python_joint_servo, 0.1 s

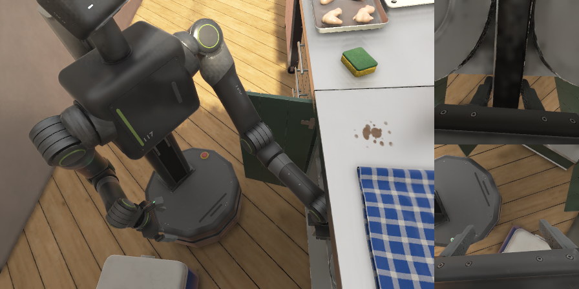R joints -28 3 141 25 -105 111, 231 -197 116, 14 32 -94, 95 -31 4, 110. L joints 38 -3 49 -6 -80 46, 627 161 21, 13 9 -99, 57 -82 0, 47. Torso joints 528. Camera 640 -169 959, -49 31 -82, 71 69 -16
right.servo_j([-0.493, 0.054, 2.469, 0.428, -1.839, 1.939])
right.gripper.move(0.110)
left.servo_j([0.672, -0.051, 0.864, -0.105, -1.399, 0.802])
left.gripper.move(0.047)
torso.move(0.528)

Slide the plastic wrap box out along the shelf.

left.servo_j([0.600, -0.093, 0.981, -0.150, -1.449, 0.785])
left.gripper.move(0.037)
